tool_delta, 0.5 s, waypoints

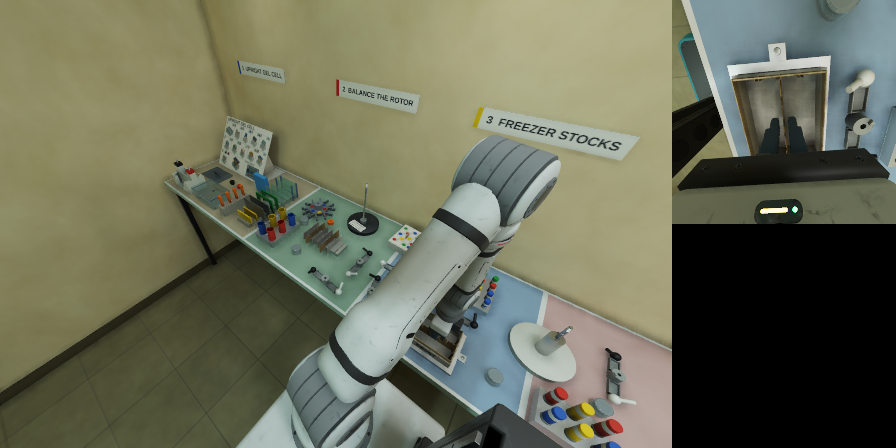R 304 757 347, 0 100 0, 62 0 78, 12. Base. Camera 1580, 0 67 74, 100 0 0

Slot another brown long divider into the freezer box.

R573516454500499526500 B500500500
